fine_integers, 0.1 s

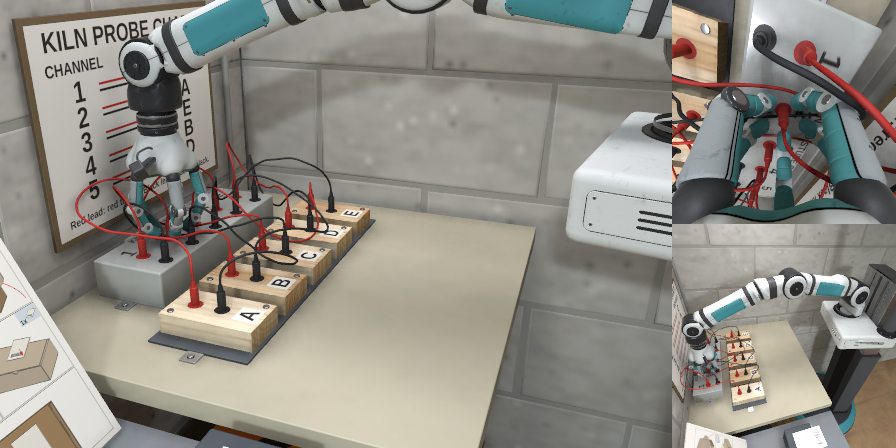R 767 207 86, 0 0 -100, 91 -42 0, 37, tips 0 -26 147, 25 -8 147, 16 21 146, -15 21 146, -25 -8 146. Base. Camera 34 858 468, 50 -78 -38, -84 -54 0
76652,20670,8563,-26441,-16897,-17,3658,0,-2636,14681,2465,-850,14661,1559,2129,14620,-1535,2113,14642,-2515,-784,14631,0,0,0

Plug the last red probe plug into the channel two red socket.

76651,20665,10315,-26515,-16945,-129,3438,0,-2542,14694,2409,-772,14648,1568,2077,14631,-1508,2100,14649,-2375,-810,14612,-13,2,-1
